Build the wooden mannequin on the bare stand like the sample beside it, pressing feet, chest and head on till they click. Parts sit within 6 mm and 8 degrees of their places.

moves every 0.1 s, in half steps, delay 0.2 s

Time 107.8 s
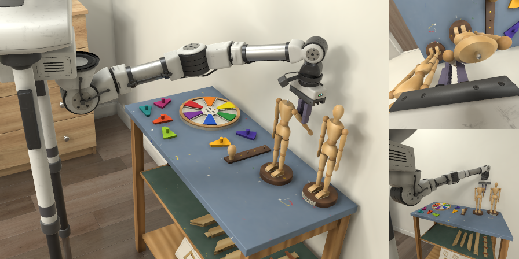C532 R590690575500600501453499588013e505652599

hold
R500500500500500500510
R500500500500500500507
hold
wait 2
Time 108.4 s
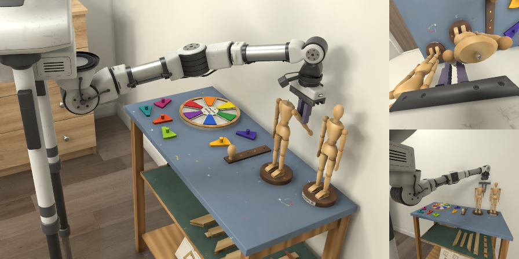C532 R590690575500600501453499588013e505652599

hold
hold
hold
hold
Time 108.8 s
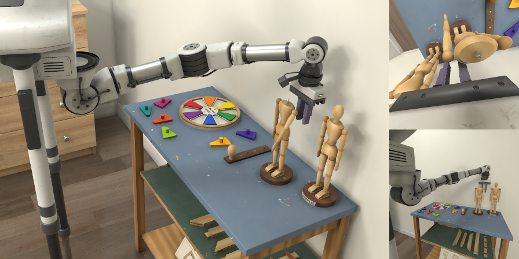C532 R590690575500600501453499588020e505652599

hold
hold
hold
hold
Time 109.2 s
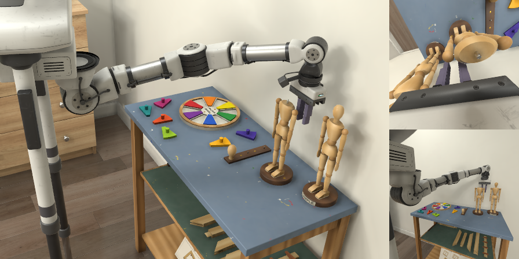C532 R590690575500600501453499588020e505652599

hold
hold
R500482500
R500464500
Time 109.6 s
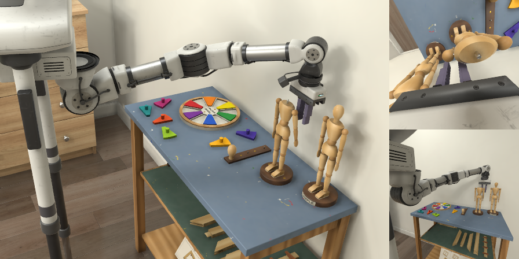C532 R590690575500600501453499588020e505652599

R498452501
R498450501
R500448500499492498500
R498444501498482495500
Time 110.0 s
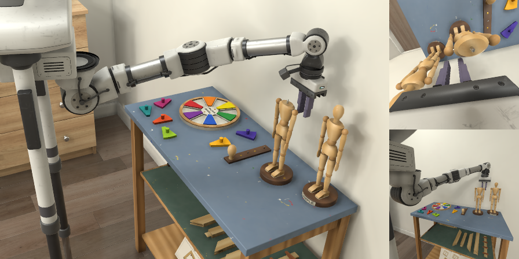C532 R590683575500600501453499588020e505649596

R491442504494474492500
R484444509491468489534
R476456511490464487500
R470470511490462487500
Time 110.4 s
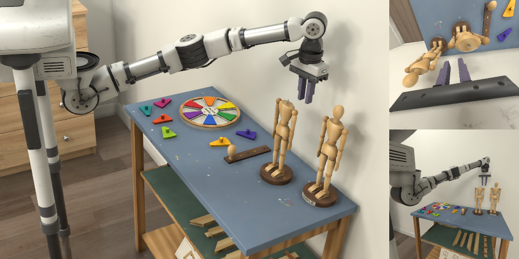C532 R589671575504600498441504581020e504643595

R465484511489464490500
R462494513487464490500
R461502515486464489500e463516584
R459508516486466489500
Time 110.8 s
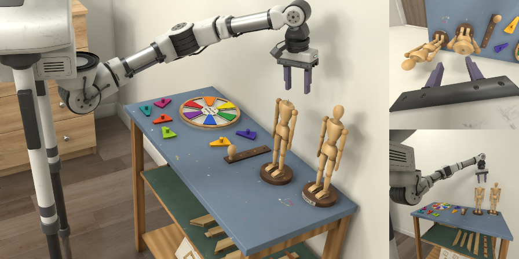C532 R582666578515599493423516562054e497641612

R459514516484466489500
R459518516485466491500
R461518515485466491500
R464518514483466492500
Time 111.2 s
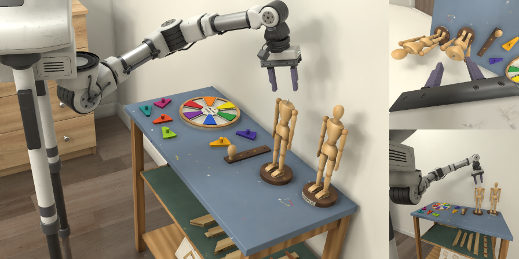C532 R574668581526596489412528538054e488645630

R466518513483466492500
R469520514483466492500
R469520514482466493500
R471520513482466493500
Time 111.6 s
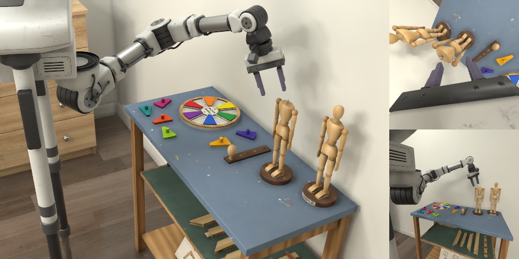C532 R566671584536592486408537512054e478649642

R471520513482466493500
R473522512482466493500
R473524512482466495500
R474526511481466496500e466530526
